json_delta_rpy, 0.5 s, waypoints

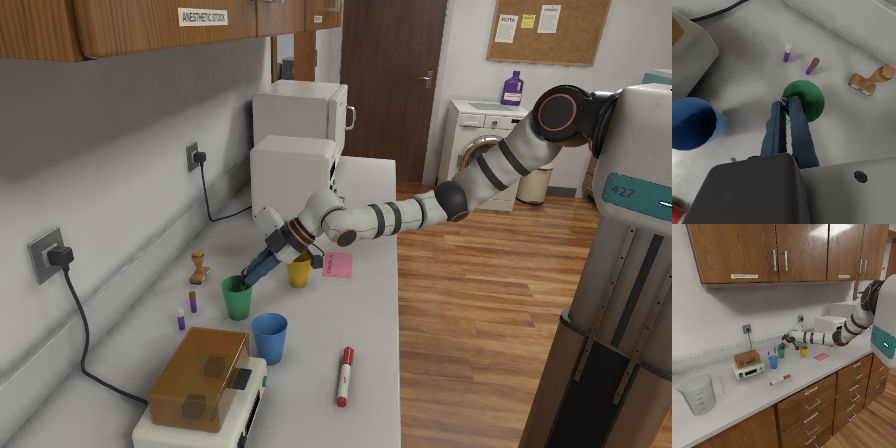R 534 -503 114, 66 -31 -69, -8 -93 35, 8. Camera 883 182 600, -58 -70 -43, -78 62 5

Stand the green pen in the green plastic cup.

{"arm": {"position": {"x": -0.8, "y": 0.3, "z": -6.2}, "rotation": {"roll": 0.0, "pitch": 0.1, "yaw": -0.1}, "grip": 0.00}}
